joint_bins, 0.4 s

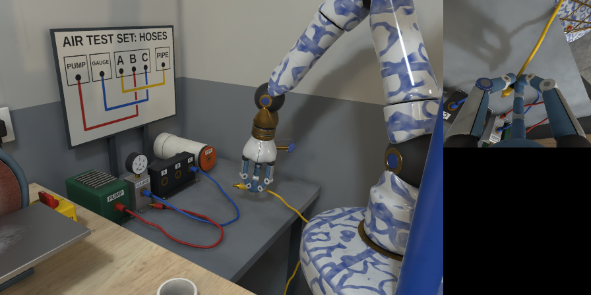R joints 19 23 37 128 -26 28 -100, 428 93 66, 11 6 -99, -73 68 -4, 1, tips 0 -11 147, 7 5 145, -2 6 146. Torso joints 522. Base. Camera -265 607 506, 80 -48 -36, -51 -86 1

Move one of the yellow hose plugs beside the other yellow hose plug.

173 73 160 144 180 124 87 65 128 135 122 121 124 119 135 124 117 128 128 128 128
